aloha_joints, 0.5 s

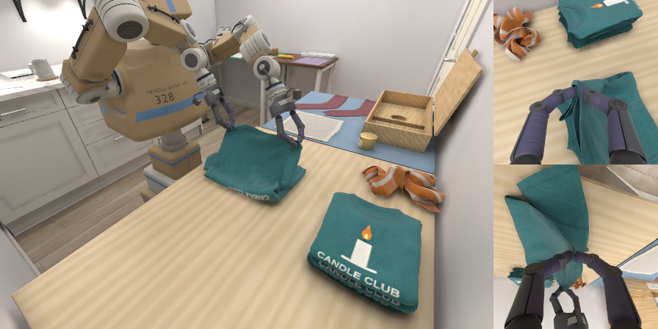R joints 133 -3 -99 114 -71 4 107, 377 -14 127, 46 11 -88, -23 97 0, 0, tips 0 -11 144, 0 6 142. L joints 118 -9 -119 57 -51 7 -123, 617 3 128, 58 -19 -79, -31 -95 0, 0, tips 0 11 144, 0 -5 142. Torso joints 370. Base. Camera 841 -574 468, -48 67 -57, 82 57 -1
[2.064, -0.159, -2.069, 0.995, -0.888, 0.123, -2.152, 0.00, 0.000, 0.011, 0.144, 0.000, -0.005, 0.142, 2.327, -0.061, -1.734, 1.995, -1.232, 0.062, 1.860, 0.00, 0.000, -0.011, 0.144, 0.000, 0.006, 0.142, 0.370, 0.000, 0.000, 0.000]

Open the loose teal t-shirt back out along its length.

[2.063, -0.170, -2.071, 0.982, -0.891, 0.128, -2.153, 0.00, 0.000, -0.011, 0.132, 0.000, 0.022, 0.125, 2.325, -0.053, -1.736, 2.001, -1.230, 0.059, 1.859, 0.00, 0.000, 0.011, 0.132, 0.000, -0.022, 0.125, 0.370, 0.001, -0.016, -0.008]
